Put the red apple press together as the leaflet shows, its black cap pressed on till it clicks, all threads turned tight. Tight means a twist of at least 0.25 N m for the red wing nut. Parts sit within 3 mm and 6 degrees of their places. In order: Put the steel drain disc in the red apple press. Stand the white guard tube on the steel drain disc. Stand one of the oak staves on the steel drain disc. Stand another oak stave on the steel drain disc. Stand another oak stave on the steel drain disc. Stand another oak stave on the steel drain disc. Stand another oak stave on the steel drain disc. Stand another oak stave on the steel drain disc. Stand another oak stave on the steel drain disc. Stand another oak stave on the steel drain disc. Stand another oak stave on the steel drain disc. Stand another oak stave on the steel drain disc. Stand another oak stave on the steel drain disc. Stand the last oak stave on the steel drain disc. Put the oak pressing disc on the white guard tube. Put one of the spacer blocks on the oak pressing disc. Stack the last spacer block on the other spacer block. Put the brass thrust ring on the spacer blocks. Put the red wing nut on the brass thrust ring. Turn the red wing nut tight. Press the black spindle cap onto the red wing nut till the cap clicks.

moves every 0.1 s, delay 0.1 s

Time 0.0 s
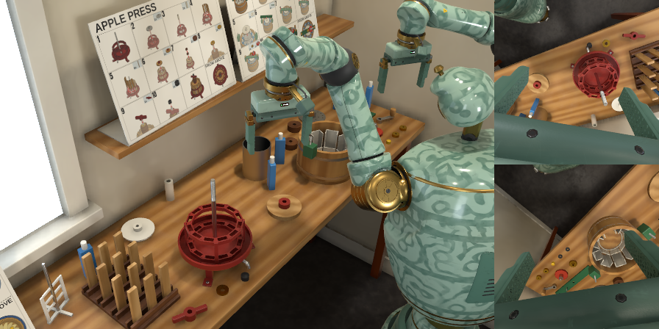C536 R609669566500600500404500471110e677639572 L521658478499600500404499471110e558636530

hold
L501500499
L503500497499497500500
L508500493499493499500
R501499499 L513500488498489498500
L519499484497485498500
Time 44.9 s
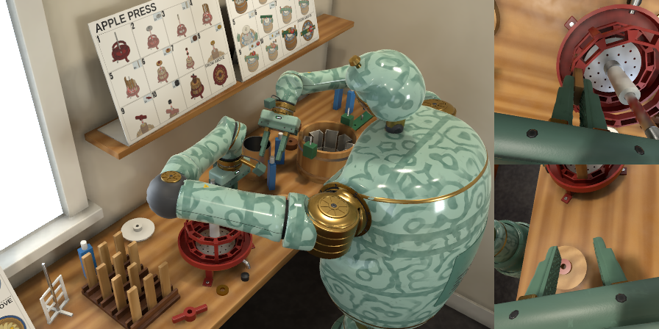C536 R520720555472575440409499541040e606678603 L494729513500600499436500423009e466665447

hold
hold
hold
hold
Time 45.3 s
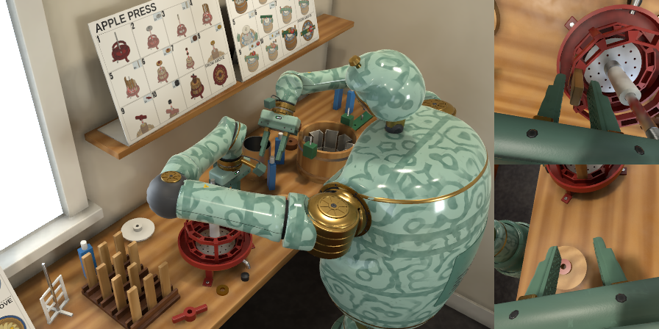C536 R520720555472575440409499541040e606678603 L495729513501600499436500423028e466665447

hold
L500485499
L499472499
L494469499500497500500
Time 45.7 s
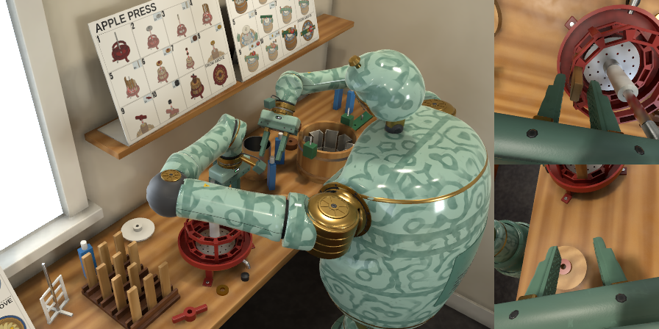C536 R520720555472575440409499541040e606678603 L494725513500600499436500423028e466664447

L487478499500492500500
L470486497500483500500
L455493494500475500500
L447498488500468500500
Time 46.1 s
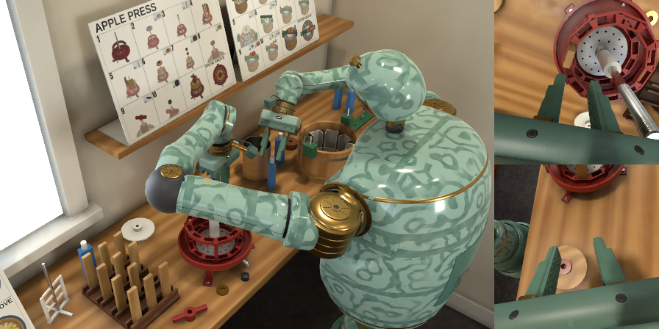C536 R520720555472575440409499541040e606678603 L483717512501600499455500411028e466659441

L447501483500465500500
L456502479499468501500
L465503478499473501500
L464504473500470501500
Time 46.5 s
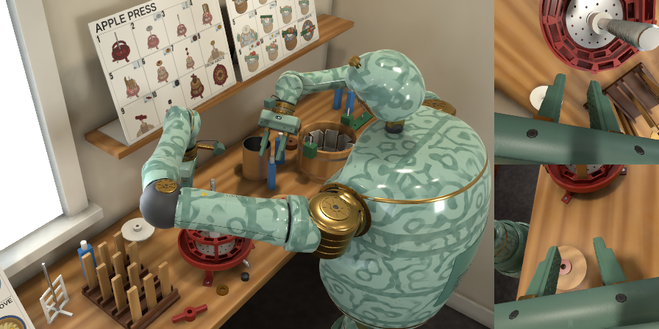C536 R520720555472575440409499541040e606678603 L466717506501600499494499400028e466660434

L458506465500464500500
L452507459500460500500
L452508459500459500500
L457509463500463501500
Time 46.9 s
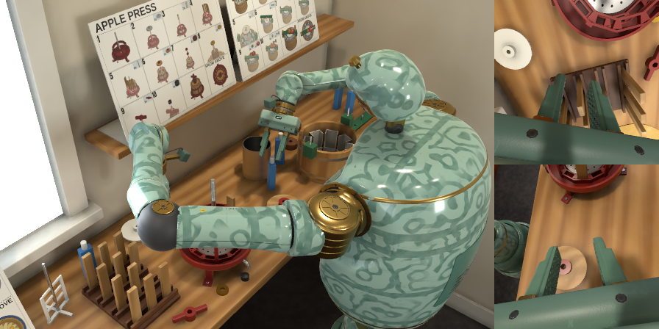C536 R520720555472575440409499541040e606678603 L447720491501600499545499411028e466663423

L465511469499469501500
L477516479499480501500
L488521489500489500500
L496515496
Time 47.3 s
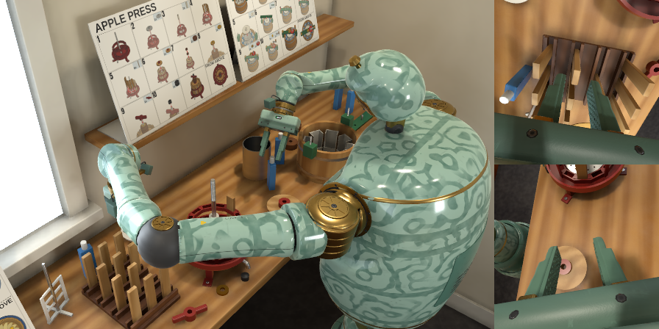C536 R520720555472575440409499541040e606678603 L435726480501600499576498435028e467667416

L499505499500499501500
hold
hold
hold
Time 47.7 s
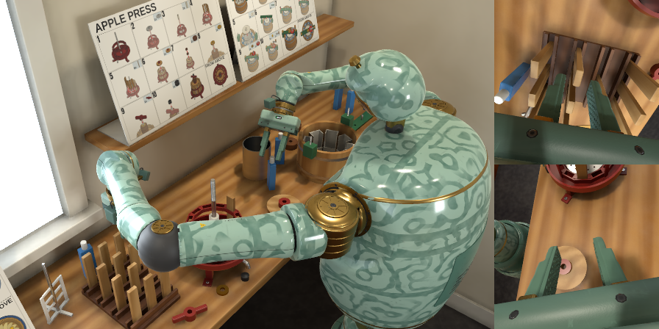C536 R520720555472575440409499541040e606678603 L434729480501600499577499437028e467669415

hold
hold
hold
L501499501
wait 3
L501509499
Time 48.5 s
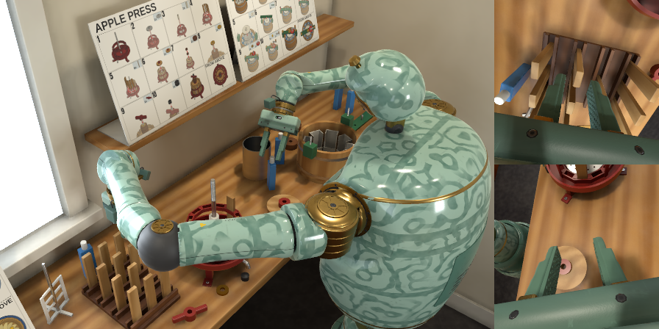C536 R520720555472575440409499541040e606678603 L434729480501600499577499436028e467669416

L501519499
L501524498500501500500
L501521499
L501512499
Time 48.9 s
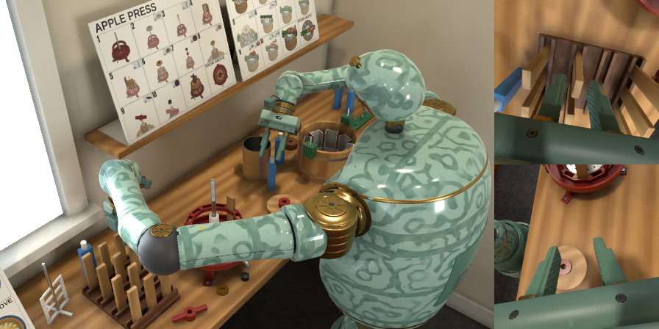C536 R520720555472575440409499541040e606678603 L434737480501600499577499436028e467672416

hold
hold
L500500500500500500472
hold
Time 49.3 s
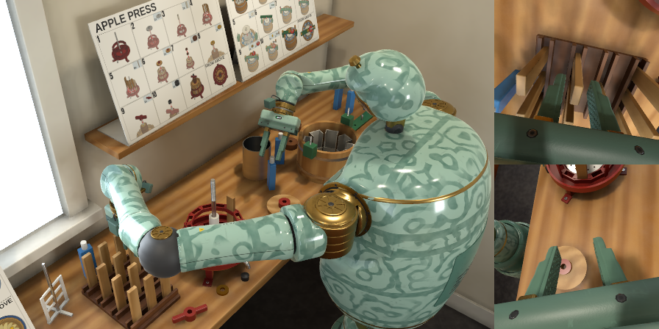C536 R520720555472575440409499541040e606678603 L434738480501600499577499436026e467673415

hold
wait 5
L500500499
hold
hold
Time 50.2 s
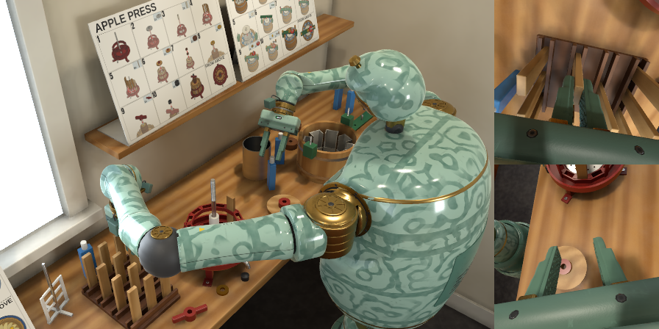C536 R520720555472575440409499541040e606678603 L434738480501600499577499436009e467673416

hold
L500486499
L502472501500501500500
L508464507500503500500
L516463514500506500500
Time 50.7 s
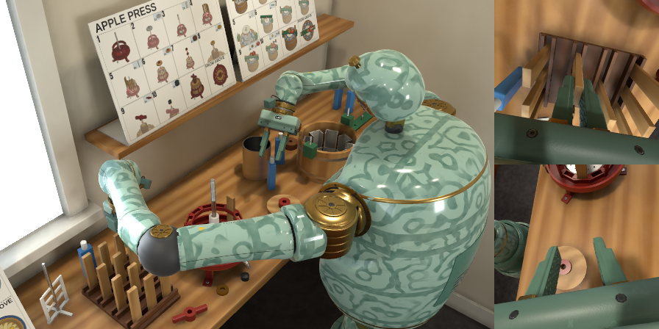C536 R520720555472575440409499541040e606678603 L435731480501600499576499435009e467669415

L525460524500509500500
L533459530500513499500
L540461533499518500500
L544465534499522500500
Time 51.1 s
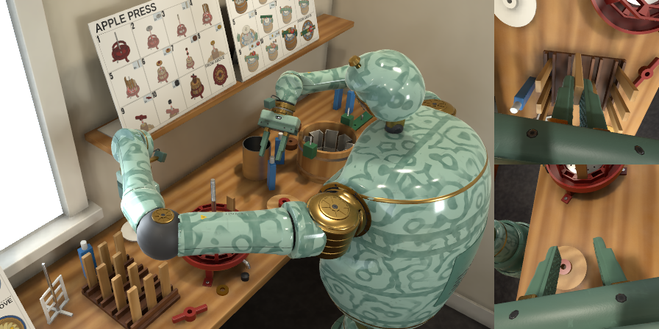C536 R520720555472575440409499541040e606678603 L444717489500600499568499426009e466663419

L549471534500527500500
L551476534500530499500
L553479533500533500500
L553480533500533500500
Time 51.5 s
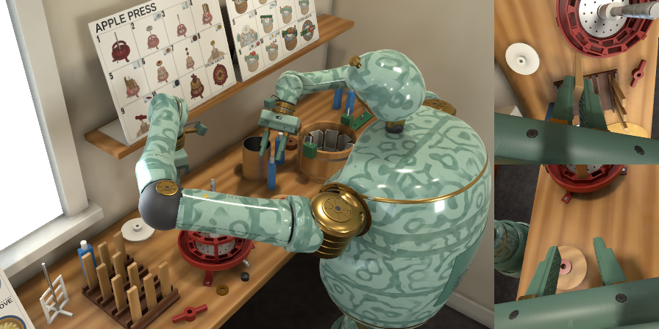C536 R520720555473575440409499541040e606678603 L466703504500600498531499405009e467653434

L549484529500530500500
L542489525500526499500
L529501518500519499500e503501522
L516513510500511500500e499511513
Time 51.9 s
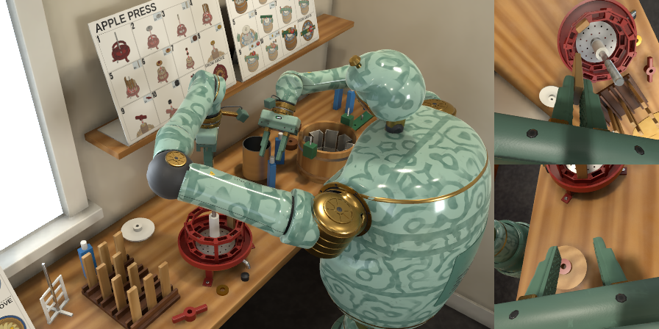C536 R520720555472575440409499541040e606678603 L483698514499600498494498400009e469649444

L507522504e497514505
L502524501501501500500e496513501
L501516500e498510500
hold
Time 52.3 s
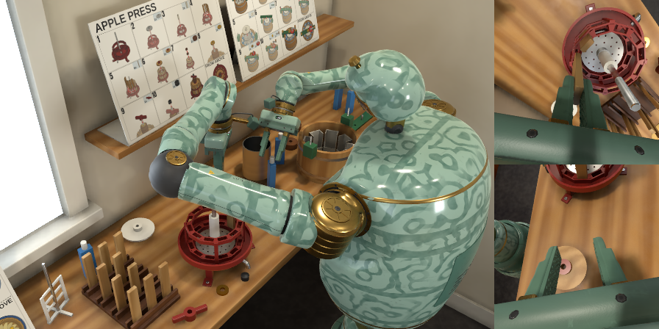C536 R520720555472575440409499541040e606678603 L487705517499600498484498401009e468654448

L500500499500500500500
L500500499
hold
hold
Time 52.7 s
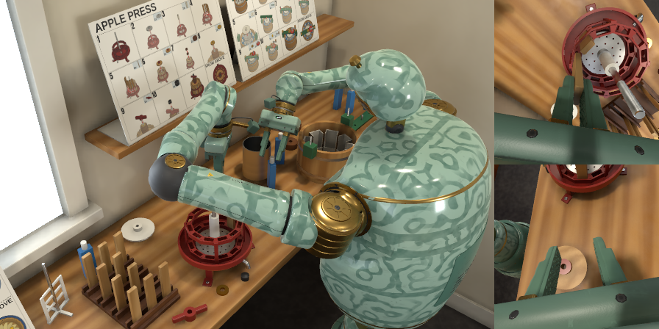C536 R520720555472575440409499541040e606678603 L487707517499600499484498401009e468655448

L500503500
L500507500
L500511500
L500511499
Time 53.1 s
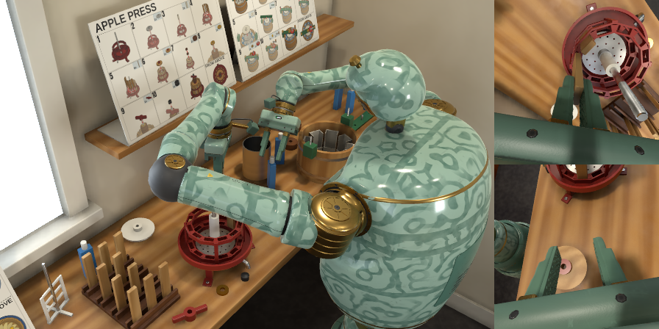C536 R520720555472575440409499541040e606678603 L487709517499600499484499401009e468656448

hold
hold
L501500500
hold
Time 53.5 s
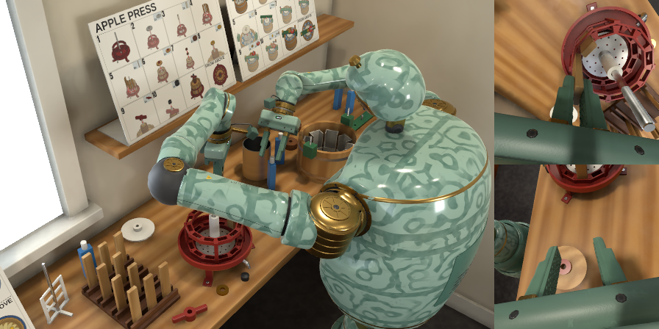C536 R520720555472575440409499541040e606678603 L487711517499600499484498401009e468657448

L500502500
L500514500
L500527500
L500532500
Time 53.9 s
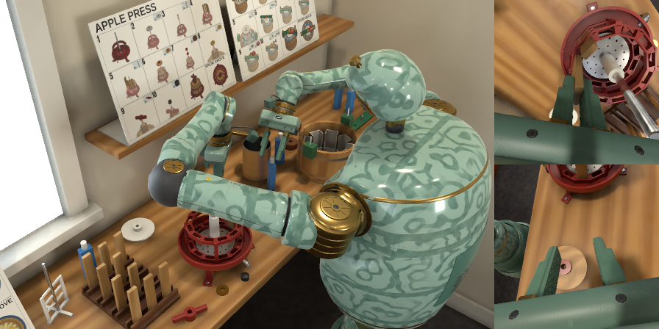C536 R520720555472575440409499541040e606678603 L487717517499600498484498401009e467661448

L500530500
L501524500
L501519500
L500510500
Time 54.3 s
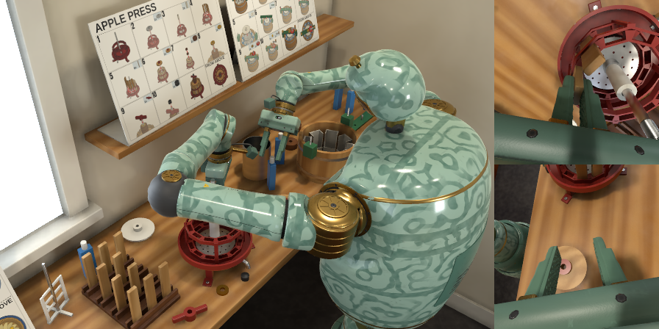C536 R520720555472575440409499541040e606678603 L487727517499600498484498401009e467666448

hold
hold
L501500500500500500519
hold
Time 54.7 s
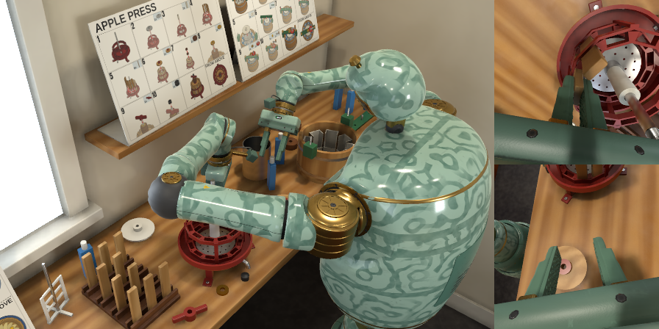C536 R520720555472575440409499541040e606678603 L487729517499600498484498401010e466667448

hold
hold
hold
hold
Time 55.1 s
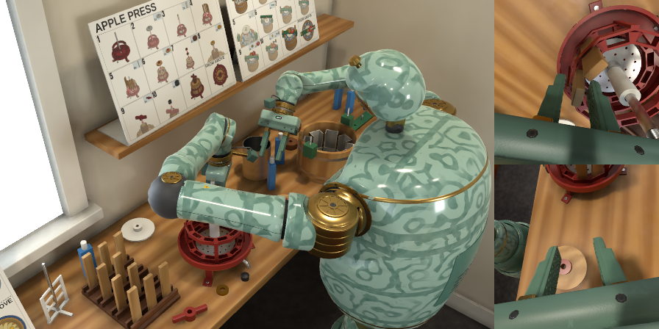C536 R520720555472575440409499541040e606678603 L487729517499600498484498401028e466667448

L500486500
L499473499
L495469497500498500500
L490475492500495500500
L476482484500489500500
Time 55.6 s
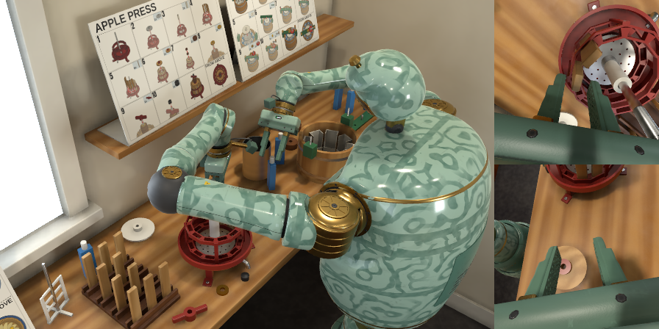C536 R520720555472575440409499541040e606678603 L486721517499600499484498401028e467662447

L465488475500483500500
L459494463500478500500
L460498453501476500500
L466503447500475500500
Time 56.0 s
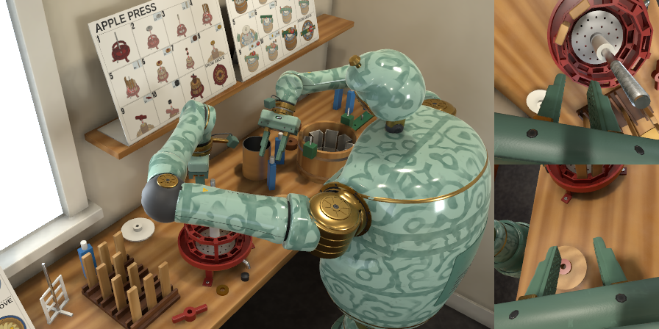C536 R520720555472575440409499541040e606678603 L473715507499600499507499400028e466660435

L471506443500474500500
L475509442500475500500
L476510440500476500500
L477510440499476499500
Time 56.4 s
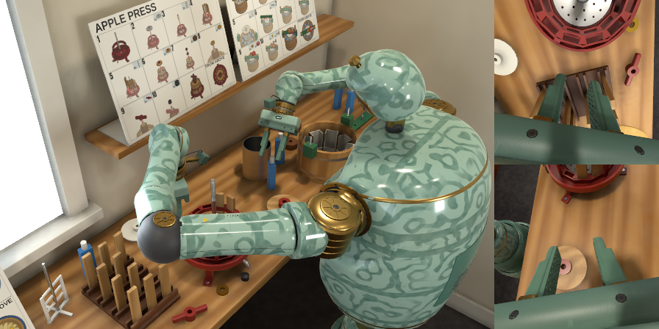C536 R520720555472575440409499541040e606678603 L459718481500600500546500411028e470665406

L478510441499476499500
L480510449499479500500
L483512458499482500500
L489517473499489500500
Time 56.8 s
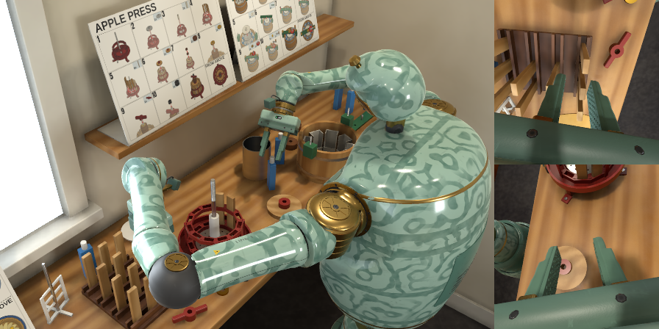C536 R520720555472575440409499541040e606678603 L451722461501600500570499428028e476668392

L495521486500494501500
L498515495
hold
hold
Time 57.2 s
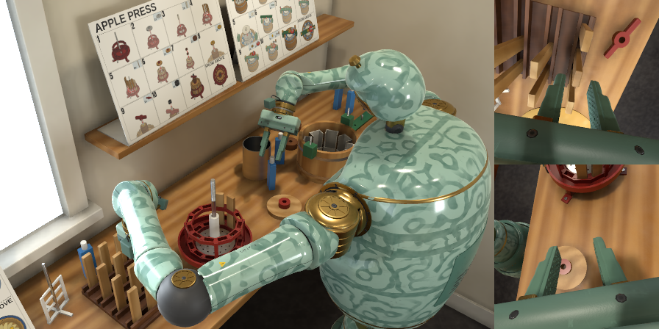C536 R520720555472575440409499541040e606678603 L448729453501600500577499437028e479670387

hold
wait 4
L501508500
L501517500499500499500
L501522500
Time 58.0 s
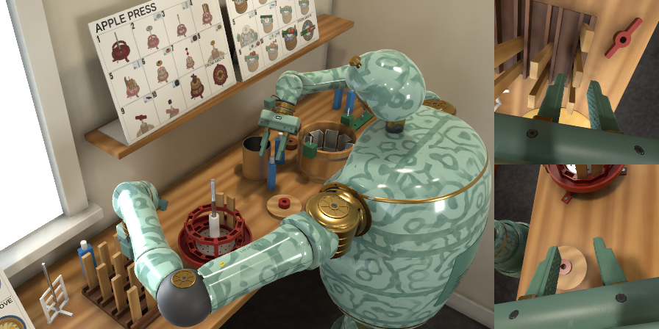C536 R520720555472575440409499541040e606678603 L448730453500600500577500437028e479671388

L501520500
L501513499
hold
hold
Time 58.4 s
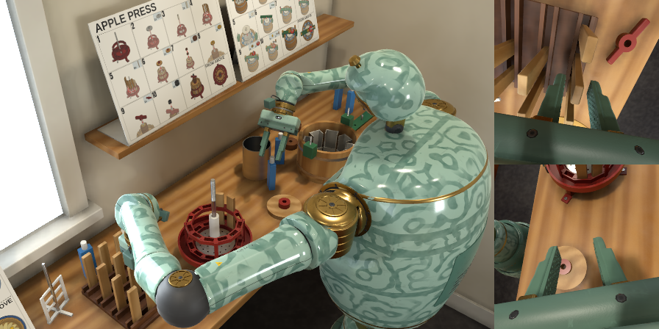C536 R520720555472575440409499541040e606678603 L448738453501600499577498436028e478672388

hold
L500499500500501500472
hold
hold
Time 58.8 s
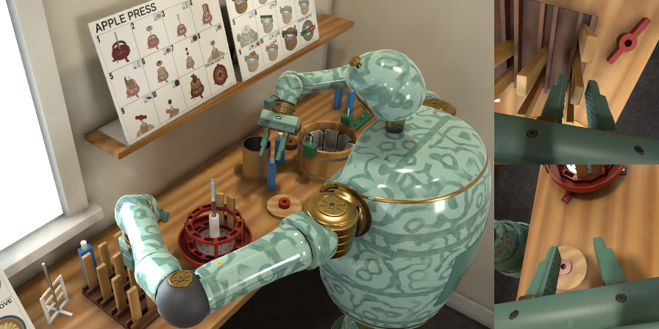C536 R520720555472575440409499541040e606678603 L448738453501600499577498436010e478672388

hold
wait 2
L501486500
L502471500
L510459498
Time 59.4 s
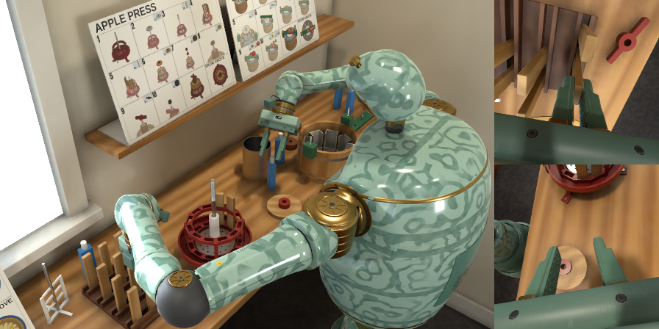C536 R520720555472575440409499541040e606678603 L448736453501600499577498436009e478672388

L518455496500499500500
L525453495500500500500
L528455498
L524464507499504499500
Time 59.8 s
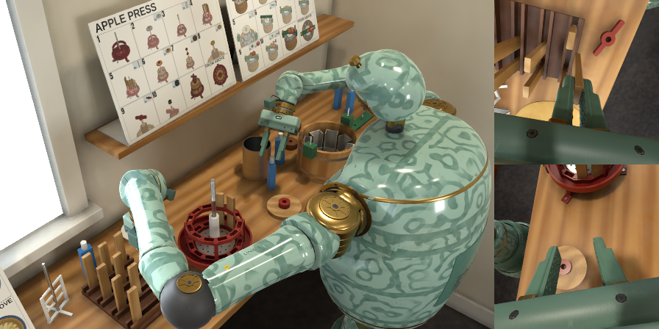C536 R520720555472575440409499541040e606678603 L454718452500600499577499436009e481669385

L517475518499506499500
L515482534500509499500
L516485548500511500500
L517487557500513500500
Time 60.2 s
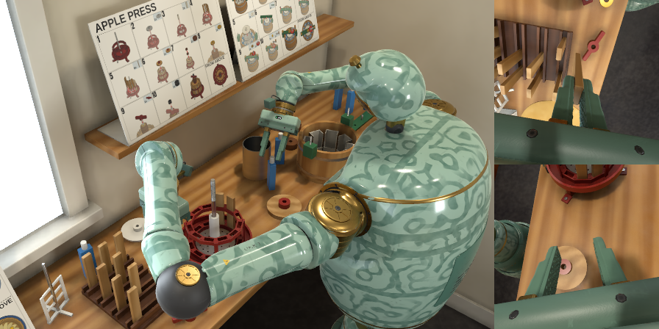C536 R520720555472575440409499541040e606678603 L462706459501600499572498430009e478665390

Re499500500 L517489560500513500500e479483554
L517489561501513500500
L517489561501513500500
L517489561501513500500
